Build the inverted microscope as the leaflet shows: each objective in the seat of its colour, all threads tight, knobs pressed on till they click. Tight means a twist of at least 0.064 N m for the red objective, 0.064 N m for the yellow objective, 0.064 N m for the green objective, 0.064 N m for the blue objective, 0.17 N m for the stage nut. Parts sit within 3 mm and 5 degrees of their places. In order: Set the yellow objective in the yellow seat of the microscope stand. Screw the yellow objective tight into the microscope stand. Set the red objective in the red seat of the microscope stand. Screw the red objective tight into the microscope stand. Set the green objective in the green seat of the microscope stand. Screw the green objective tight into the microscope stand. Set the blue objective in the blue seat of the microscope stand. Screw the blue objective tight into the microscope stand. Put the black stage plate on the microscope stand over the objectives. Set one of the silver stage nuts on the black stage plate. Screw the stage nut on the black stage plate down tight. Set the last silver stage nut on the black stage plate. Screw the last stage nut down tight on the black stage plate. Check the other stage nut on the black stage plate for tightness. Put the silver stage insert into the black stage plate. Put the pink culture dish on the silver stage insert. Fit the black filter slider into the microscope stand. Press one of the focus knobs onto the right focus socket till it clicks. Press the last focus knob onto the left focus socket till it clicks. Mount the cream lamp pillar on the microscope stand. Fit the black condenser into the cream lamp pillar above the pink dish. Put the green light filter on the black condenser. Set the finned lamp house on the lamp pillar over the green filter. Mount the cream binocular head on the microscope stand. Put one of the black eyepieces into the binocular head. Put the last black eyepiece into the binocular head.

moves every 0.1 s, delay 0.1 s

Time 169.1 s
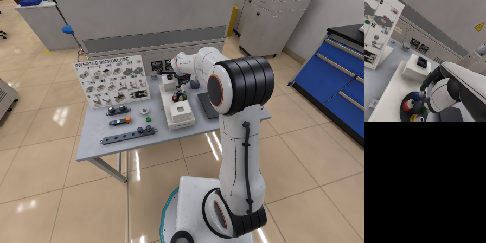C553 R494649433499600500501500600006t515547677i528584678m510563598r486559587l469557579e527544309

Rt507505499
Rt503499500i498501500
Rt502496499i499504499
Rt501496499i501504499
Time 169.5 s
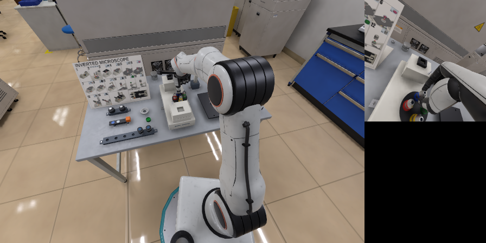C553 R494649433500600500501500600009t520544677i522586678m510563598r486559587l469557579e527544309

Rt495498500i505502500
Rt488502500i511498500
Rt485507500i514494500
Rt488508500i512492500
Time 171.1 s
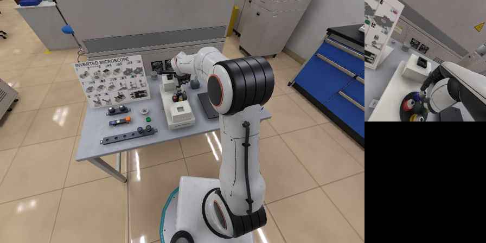C553 R494649433500600500501500600006t516546677i526584678m510563599r486559587l469557579e527544310

Rt504500500i497500500
Rt503498500i499503500
Rt502496500i500504500
Rt498497500i503503500
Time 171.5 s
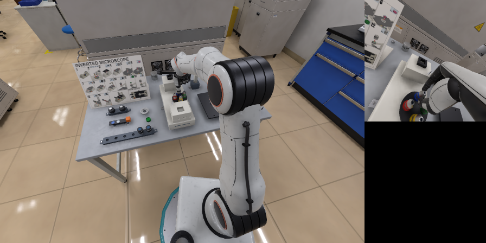C553 R494649433500600500501500600009t520544677i522586678m510563599r486559587l469557579e527544310

R501499499t491500500i509500500
Rt485505500i513496500
Rt485508499i513493499
Rt492508499i507493499
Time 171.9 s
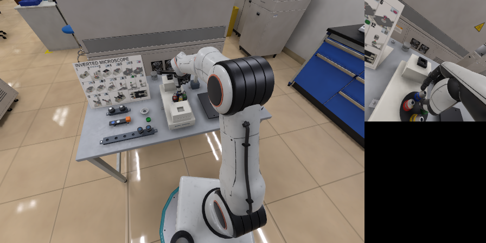C553 R494649433499600500501500600009t509544677i535586678m510563599r486559587l469557579e527544309

Rt500507499i501493499
Rt503507499i497493499
Rt504506500i496494500
Rt504503500i496496499
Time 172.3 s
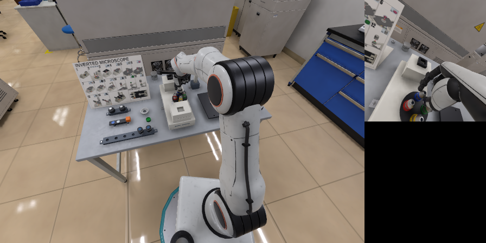C553 R494649433499600500501500600000t506552676i538579677m510563599r486559587l469557579e527544309

Rt505502500i496497499
Rt506501499i496498498
Rt508501499i495499498
Rt509501499i494498498
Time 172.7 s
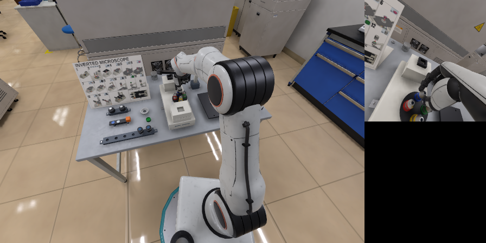C553 R494649433499600500501500600001t509550676i534581678m510563599r486559587l469557579e527544309

Rt510502500i493498499
Rt509503499i493497499
Rt508504499i494496499
Rt507505498
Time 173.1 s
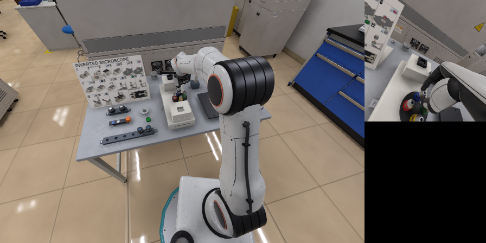C553 R494649433499600500501500600007t518546677i525585678m510563599r486559587l469557579e527544309

Rt503499499i498501499
Rt502496500i500504500
Rt500496500i502504500
Rt494499500i507502500
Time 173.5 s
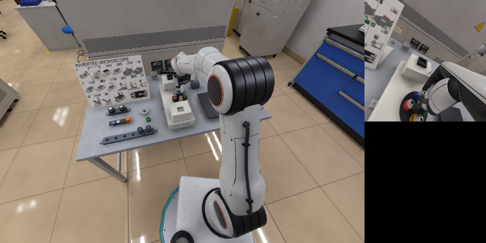C553 R494649433499600500501500600011t521543676i522587678m510563599r486559587l469557579e527544309

Rt487503500i512497500
Rt484507500i514493500
Rt489509500i510492500
Rt496508499i503493499
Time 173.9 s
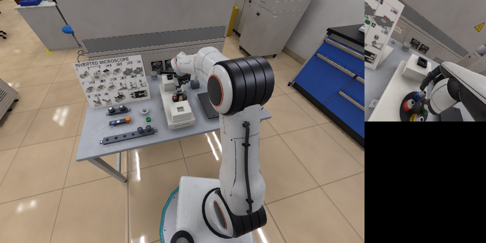C553 R494649433499600500501500600006t506546677i537584678m510563599r486559587l469557579e527544309

Rt502507499i498494499
Rt504506500i495494499
Rt505503500i496496499
Rt505502500i497497499
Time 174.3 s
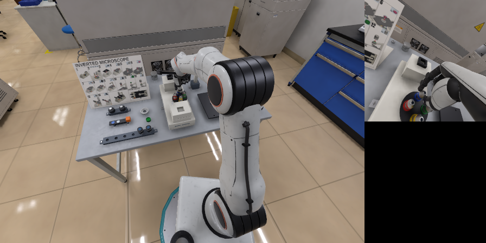C553 R494649433499600500501500600000t506553677i537579678m510563599r486559587l469557579e527544309

Rt506501499i497498498
Rt507501499i495498498
Rt508500499i494498498
Rt509501500i493498499
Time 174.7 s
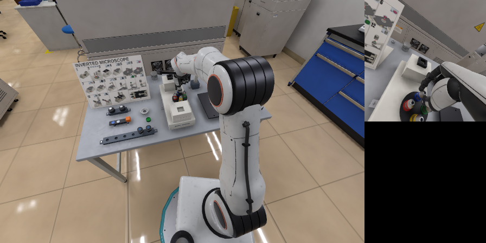C553 R494649433499600500501500600001t510550676i533582678m510563599r486559587l469557579e527544309

Rt509502499i493497498
Rt509503499i494496499
Rt508504499i496495499
Rt504500500i497500500
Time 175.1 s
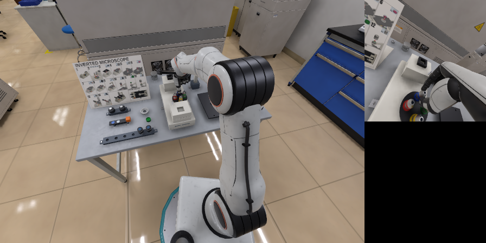C553 R494649433500600500501500600007t517546677i525585678m510563599r486559587l469557579e527544309

Rt502497499i499503499
R500499499t501496499i500504499
Rt497498500i505503500
Rt490501500i510500500
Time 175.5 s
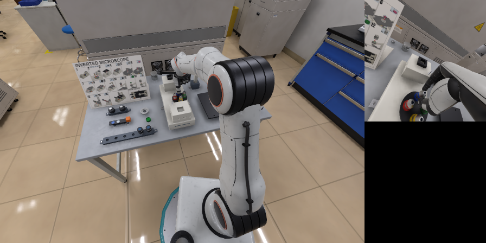C553 R494649433499600500501500600011t521543676i522587677m510563599r486559587l469557579e527544309

Rt485506500i514495500
Rt486508500i512492500
Rt493508500i506493500
Rt501507500i500493500
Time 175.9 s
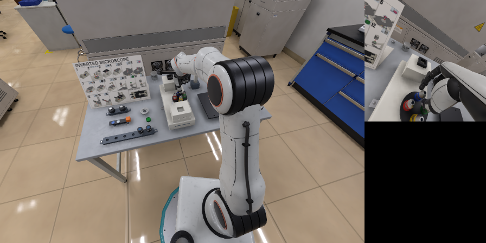C553 R494649433499600500501500600005t506547676i537584678m510563599r486559587l469557579e527544310

Rt503507499i496494499
Rt505504500i496495499
hold
Rt505502500i496497499
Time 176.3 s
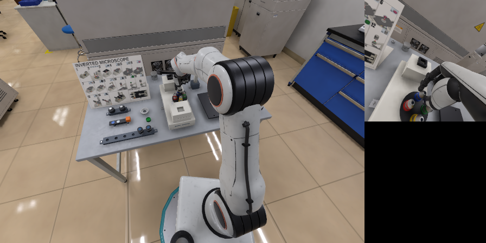C553 R494649433499600500501500600000t506553676i537579678m510563599r486559587l469557579e527544310

Rt506501499i495498498
Rt508500499i494499498
Rt509500499i494498498
Rt510501499i494497498
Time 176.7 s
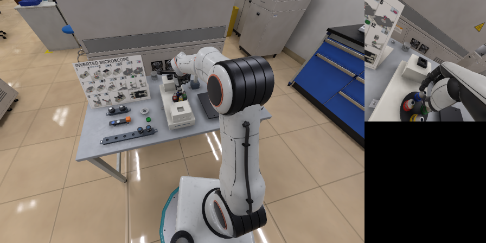C553 R494649433499600500501500600003t511549676i531583678m510563599r486559587l469557579e527544310

Rt509503499i494496499
Rt508504499i495496499
Rt505500500i497500500
Rt503498499i499502499
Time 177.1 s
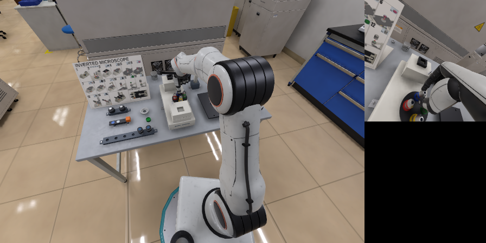C553 R494649433500600500501500600007t520545677i523585678m510563599r486559587l469557579e527544309

Rt501496499i499504499
Rt499497500i502503500
Rt492500500i507501500
Rt486504500i513496500
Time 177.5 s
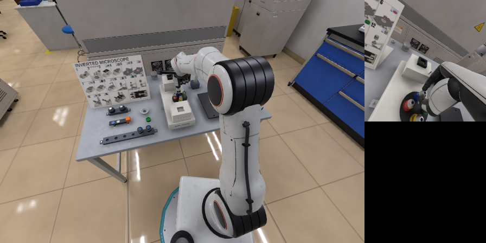C553 R494649433499600500501500600013t520541676i524589678m510563599r486559587l469557579e527544309

Rt485508500i514493500
Rt491508500i509492500
Rt498508500i502493500
Rt502507499i497494499
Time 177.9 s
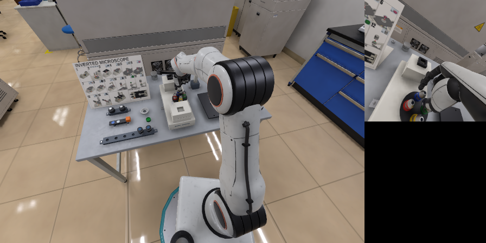C553 R494649433499600500501500600001t505549677i540581678m510563599r486559587l469557579e527544310

Rt504506500i495494499
Rt505503500i496496499
Rt505502500i497497499
Rt506501499i496498498
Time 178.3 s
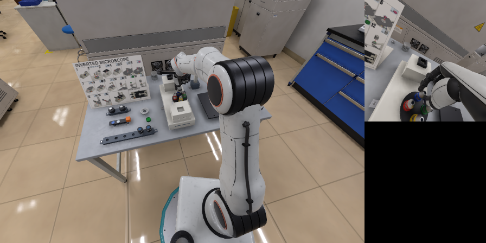C553 R494649433499600500501500600000t507552677i536579678m510563599r486559587l469557579e527544310

Rt508501499i495498498
Rt509501499i494498498
Rt509501499i493498498
Rt509502499i493497499
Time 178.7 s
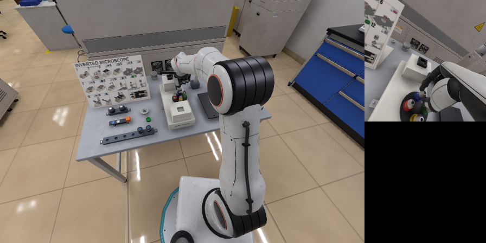C553 R494649433499600500501500600004t512548677i530583678m510563599r486559587l469557579e527544310

Rt509504499i494496499
Rt507505499
Rt503499499i498501499
Rt502496499i500504499
